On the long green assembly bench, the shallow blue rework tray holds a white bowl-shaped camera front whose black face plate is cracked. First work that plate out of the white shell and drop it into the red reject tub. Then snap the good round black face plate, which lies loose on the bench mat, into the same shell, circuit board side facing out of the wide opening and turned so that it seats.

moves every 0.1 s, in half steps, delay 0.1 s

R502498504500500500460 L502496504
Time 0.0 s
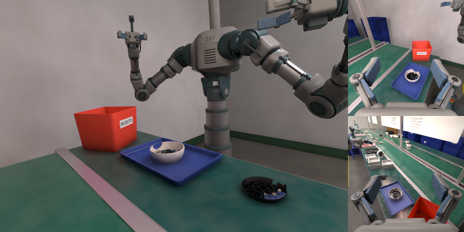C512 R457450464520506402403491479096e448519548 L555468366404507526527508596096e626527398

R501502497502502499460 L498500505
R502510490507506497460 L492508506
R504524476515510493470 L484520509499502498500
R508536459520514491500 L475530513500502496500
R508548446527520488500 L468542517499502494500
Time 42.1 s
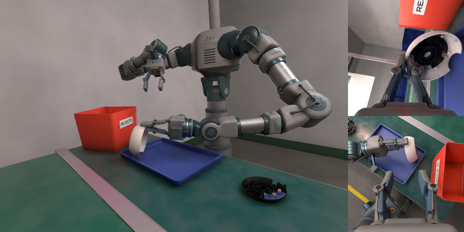C512 R479508434489576436401500517041e434486527 L474538398401491508492599512003e607532392

R501522497496498500467 L503504503
R502532495494496501500 L506506504
R504540489492494501500 L512506501
R503546488490494502500 L516506501
R503548488489494500500 L521508502498500496500
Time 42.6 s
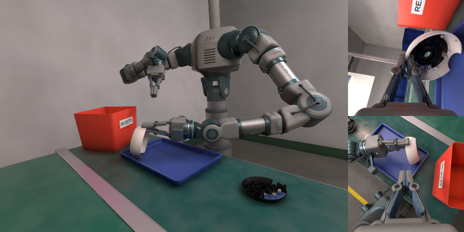C512 R479517431491573432401500513000e436494530 L475540397401490508491599512003e608531392

R504548489489494500500 L522510501
R504548489489494500500e511532519 L522514501499500492500
R505548487490494502500 L524518500
R503542488492494501500 L523518498500500489500
R502536490493494499500 L522520499
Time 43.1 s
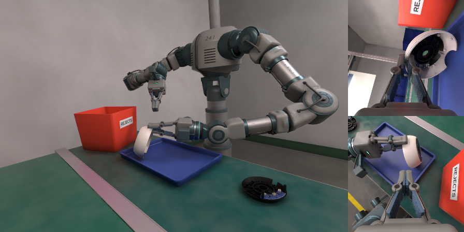C512 R480531428495567426400500507000e439504534 L481541397401490508491599512005e613529391

R499526494 L515518500
R501516497496498500500 L509516500
R502506499 L504514500
R500500500
hold
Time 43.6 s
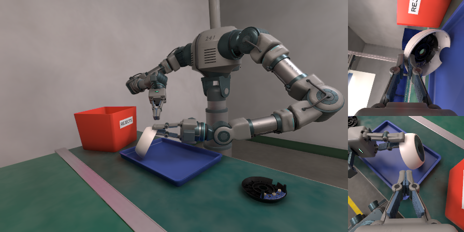C512 R481536426497564423400500504000e440507536 L484542397401491508492599512007e615528391

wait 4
R498498501
hold
hold
hold
R500496500 L503512501498498490510
L507512501
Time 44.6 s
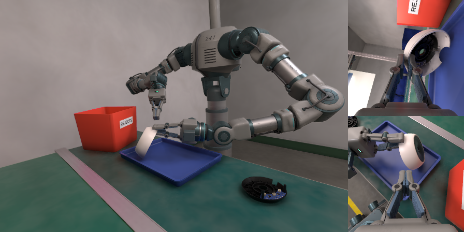C512 R480536426497564423400500504000e440507536 L484543397401493508494599511010e615528392

L510500502499500494500
L511492504
L513492505
L513494505
L511496504
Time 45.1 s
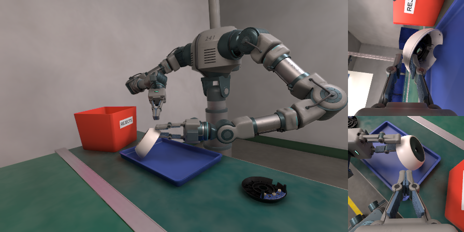C512 R480536426497564423400500504000e440507535 L487543397400495508496599511017e618526392

L506496504
L503496503
hold
hold
L505498502498500496513
L510500502498500495500
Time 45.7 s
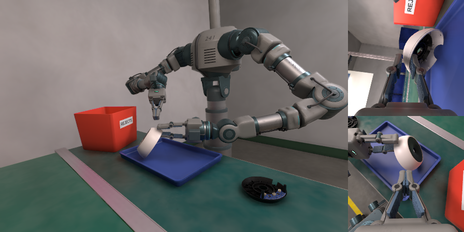C512 R480536426497564423400500504000e440507535 L488543397400496508497599511017e620526392

L514504502495500494500
L518508501493500490500
L518510501494500487500
L514512502495500489500
L512516503495502489500
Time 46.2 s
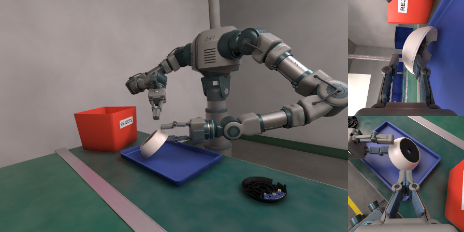C512 R480536426497564423400500504000e440507535 L492546397400505508506600507030e624524392

R499498503 L510514502494502487500
L507512501495500489500
L505508502497500493500
hold
L502498504
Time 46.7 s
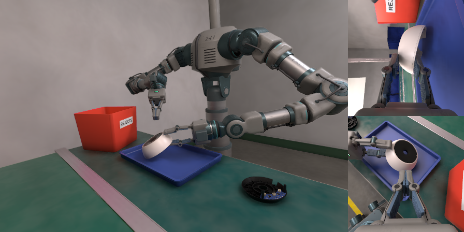C512 R480536426497564423400500504000e440507536 L494550397401514508514599503030e625522392

hold
hold
R500498496 L502500504498500496518
R498500486 L503504503498500490500
R497504473 L503510503496500486500
R495506460 L503514503495500485500
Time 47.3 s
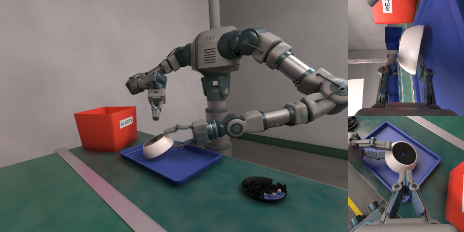C512 R480537423497564423400500504000e441507533 L494551397402519508519598502048e625523393

R495508454 L503514503495502485500
R494508452e504496456 L504512500497502488500
R493508455e505496458 L503510501498500490500
R494508457 L502510504499500492500
R496510462 L502506504499500494500
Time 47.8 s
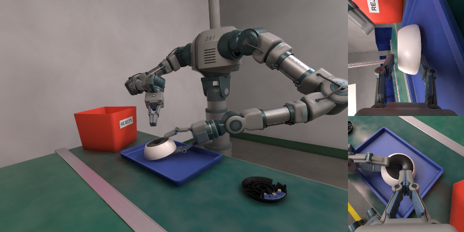C512 R478540410497564423400500504000e443508522 L495555397405530508530595499048e625523392

R497514469 L501502502
R499518474
R500518480
R500512487
R501506493
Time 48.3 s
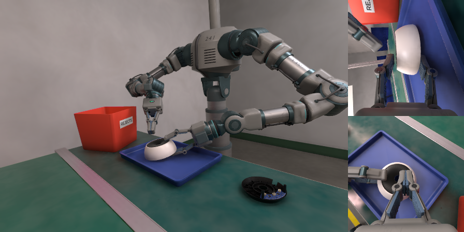C512 R477545402497564423400500504000e445510516 L495556397406532508532595499048e624523393

R501502497
hold
hold
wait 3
R500496504
hold
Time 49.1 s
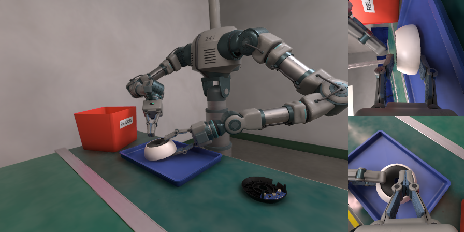C512 R477546401497564423400500504000e446510516 L495556397406532508532595499048e624523393

hold
hold
R503504501 L502498504
R504512500
R504518498 L501498502
R502520499
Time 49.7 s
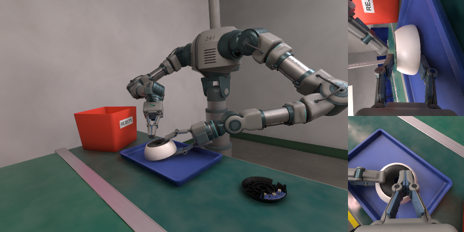C512 R478548401497564423400500504000e447512516 L495557397406532508532595499048e625523393

R502518499
R502512499
R500508500
R500506500
R500506500
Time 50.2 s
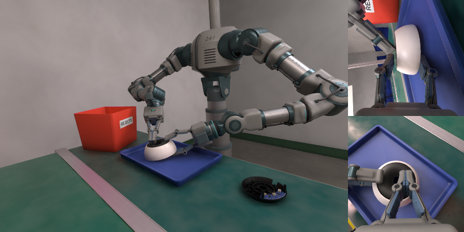C512 R478552400497564423400500504000e448514515 L495557397406532508532595499048e624523393

R500508500
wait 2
R500508500
R502510499
R501514497
R501516497
R501518497e504500489
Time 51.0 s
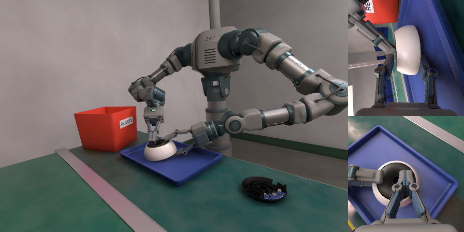C512 R478552400497563422400500504000e449514515 L495557397406532508532595499049e624523392

R503522497
hold
R503524497
hold
hold
R501526497
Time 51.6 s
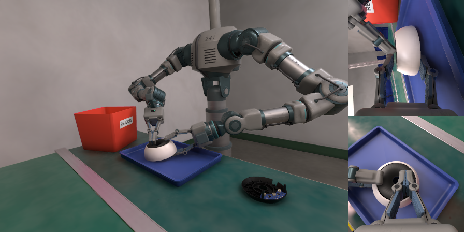C512 R478552399497562422400500504000e448514515 L495557397406532508532595498049e624523392

hold
R501528497
R503530497
hold
R502532495
R502534495
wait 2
R501528497
R502518499
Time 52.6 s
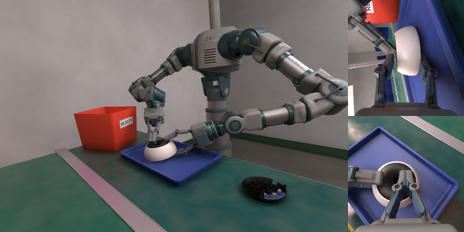C512 R478552399497562422400500504000e449514515 L495557397406532508532595498049e624523392

R503506501
R506494504
R515490509
R525488513
R528488514
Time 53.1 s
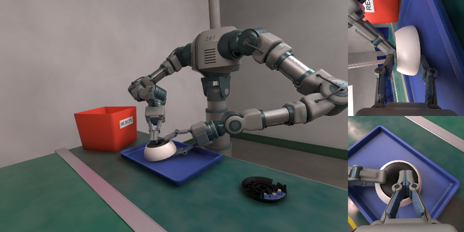C512 R481551400497564423400500504000e449514515 L495556397406532508532595499048e624523392

R525492513
R518500510
R510506507
R503508503
R503510501e502498495
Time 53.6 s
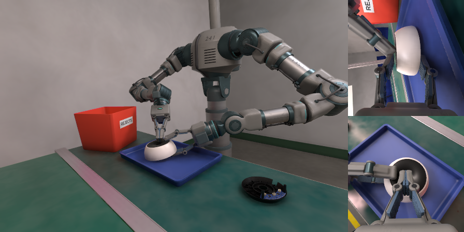C512 R484551402497564423400500504000e450516515 L495557397406533508533595499049e624523393

R503512501
R501514502
R500516500
R502520499
R501522497
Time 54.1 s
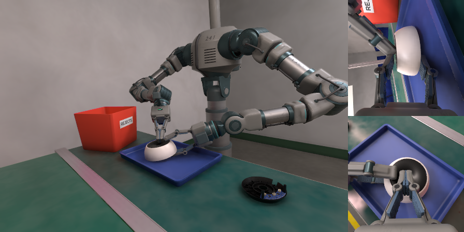C512 R485551402497563422400500504000e450516515 L495557397406532508532595498049e624523392

R501526497
R501528497
hold
R506528499
hold
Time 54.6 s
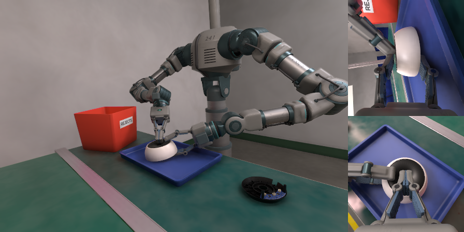C512 R484552401497562422400500504000e450516515 L495557397406532508532595498049e624523392

hold
R505528498
R505526496
R503526492
R502528490
R501528488
R501530488
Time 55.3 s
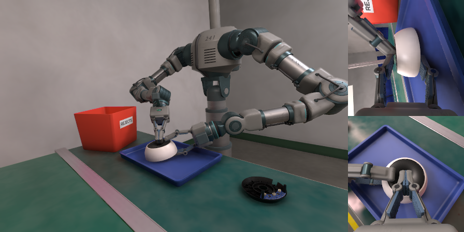C512 R484552400497562422400500504000e450516514 L495557397406532508532595498049e624523392

R502532490
R503534492
R503536492
hold
hold
R501532493
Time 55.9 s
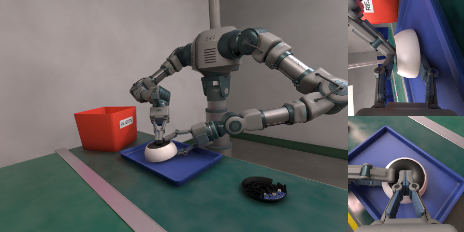C512 R484552400497562422400500504000e450516514 L495557397406532508532595498049e624523392

R502526495
R503514497
R502504499506502499500
R503496501511500500500
R503488501516500497500
R503488501522498495500e488456464
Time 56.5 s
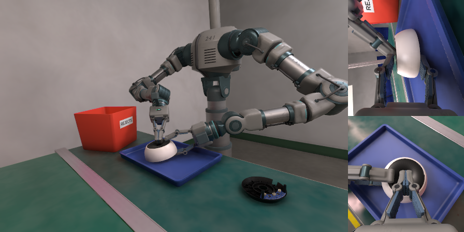C512 R484551400498567426400501504000e449513511 L495557397406532508532595499048e625523392

R500490500528498494500e489450457
R498492501534496493500
R498494501536496492500
R499494498534496493500
R499494498534498493500
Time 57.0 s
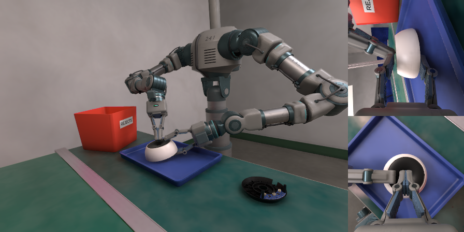C512 R483550399504585447400506503000e449501499 L495556397406532508532595499048e624523393

R499496498534498493500
R499496498534496493500
R499496498533496491500
R499496498533498491500
R499496498532498494500
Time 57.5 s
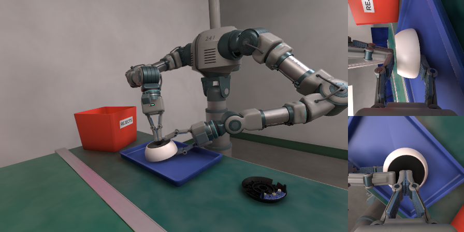C512 R483550398511597477401512503000e455494486 L495557397406532508532595499048e625523393

R500496500531498495500
R500496500522498495500
R500496500514498496500
R499496503508500499500
R502496504503500501500
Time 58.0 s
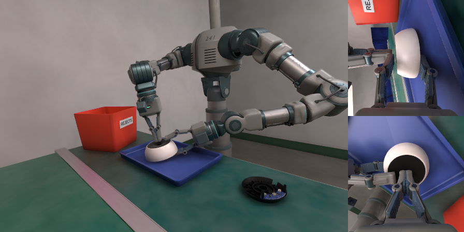C512 R483549397516599499401516504000e463491477 L495557397406532508532595499048e624524393

R500498504
hold
hold
hold
R501502502
R501506502
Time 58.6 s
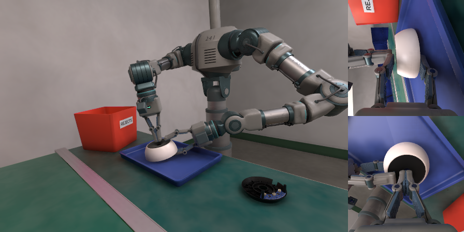C512 R483550397516599499401516504000e463491477 L495557397406532508532595499048e624524393

R502510504
R502512504
R502512504
R503508503
R503506501
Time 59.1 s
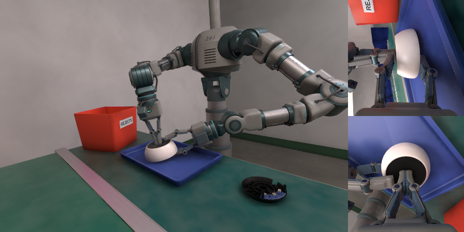C512 R483553397516599499401516504000e464493477 L495557397406532508533595499048e624524393

R501510502
R503514501
R503518501
R503522501
R503526503
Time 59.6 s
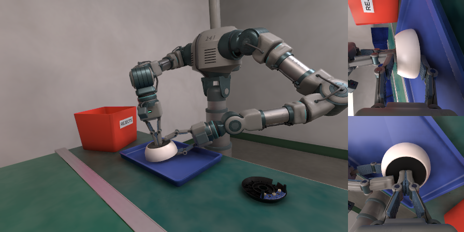C512 R483553397515599499401515504000e465492476 L495557397406532508532595499049e624523392

R503530503
R503534503
R503536503
R503538503
hold
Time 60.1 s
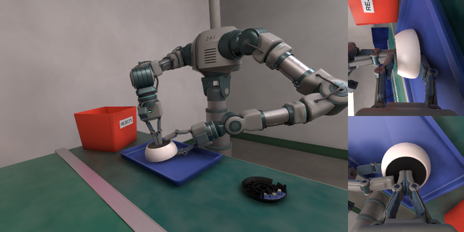C512 R483553397515599499401515504000e465493476 L495557397406532508532595498049e624523392

hold
R503540503
hold
R505542502
R505544502
R505546502
R505548502
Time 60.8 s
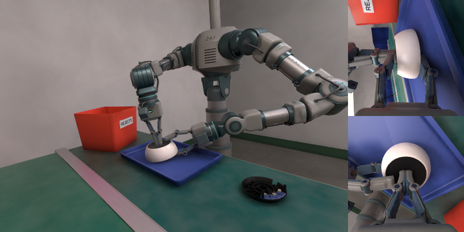C512 R483553397515599499401515504000e465493476 L495557397406532508532595498049e624523392

R499500498500500500500 L499500498500500500500
hold
hold
hold
hold
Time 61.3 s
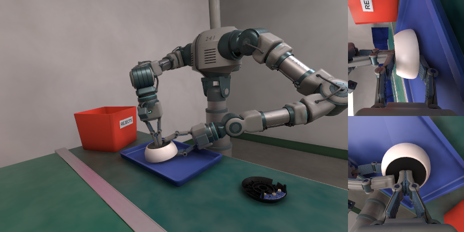C512 R483553396515599499401515504000e465492476 L495557397405531508531595498047e624523392

R498496505 L500494504
R496492506499500498500 L500492504
R487490506499500494500
R481492506500500489500
R476496506499500487500
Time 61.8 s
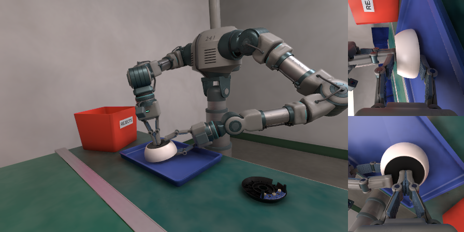C512 R480552396519598499402519504000e463492477 L495557397406532508532595498048e624523393

R478500505499500487500
R485504505499500492500
R494506505
R499506503
R502510504
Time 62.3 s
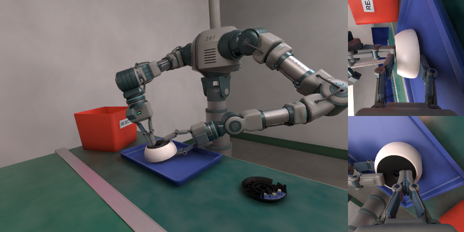C512 R477553397525597498403525503000e463493478 L495557397406532508532595498048e624523393

R503514503
R503516503
R503520503
R505524502
R505528502
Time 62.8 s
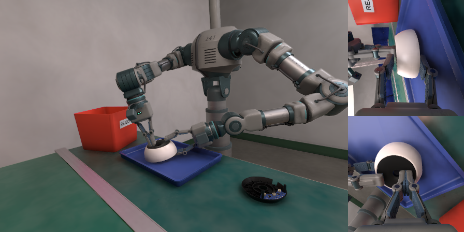C512 R477553397525597498403525503000e464493478 L495557397405532508532595498048e624523392

R505532502
R506536504
R508540503
R508542503
hold
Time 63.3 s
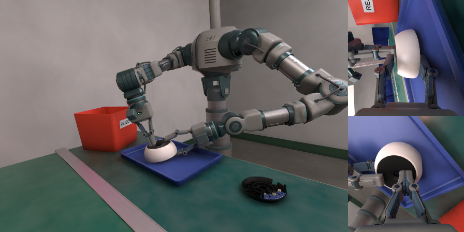C512 R477553397525597498403525503000e464493477 L495557397405531508531595498048e624523392

R508544503
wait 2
R507536501
R505528502502502499500
R503516501
R502504499
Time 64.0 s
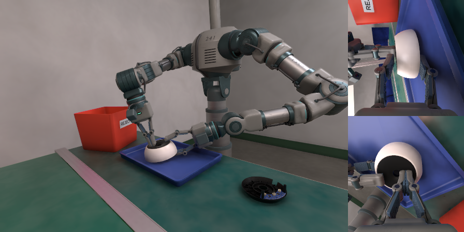C512 R477553397525597499403525504000e464493477 L495557397405531508531595498048e624523392

R498498495504500500500
R496494491506500499500
R496494491509500500500
R498494495507500501500 L502496504
R500496500504500500500
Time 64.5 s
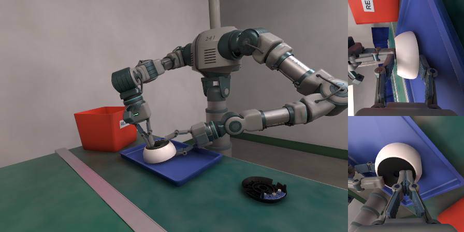C512 R476553394526597505403525505000e471490471 L495557397405532508532595499048e624523392

hold
hold
hold
hold
hold
hold
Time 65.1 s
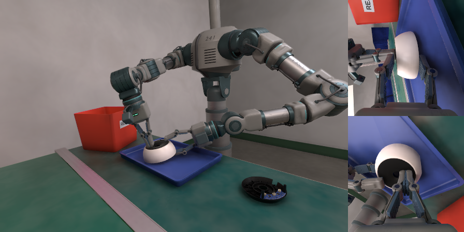C512 R476553394526596506403525506000e471490471 L495557397406532508532595498048e624523393

R502498505
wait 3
R502498505
R502500505
R502504504
R502508504
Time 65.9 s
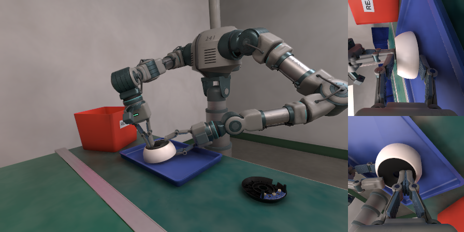C512 R476553394526596506403525505000e471490471 L495557397406532508532595498048e624523393

R502512505
R502516505
R502520505
R502524505
R502528505
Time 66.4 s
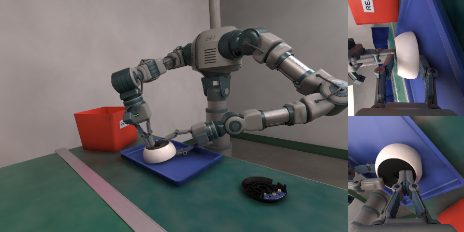C512 R476553394526597505403525505000e471490471 L495557397405532508532595498049e624523392

R502530505
R504534505
hold
R504536505
hold
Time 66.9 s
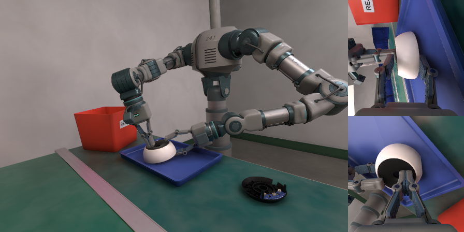C512 R476553394526596504403526505000e472490470 L495557397405531508531595498049e624523392

hold
L498496496
L499496492
L499496487
L497496484
L497496484
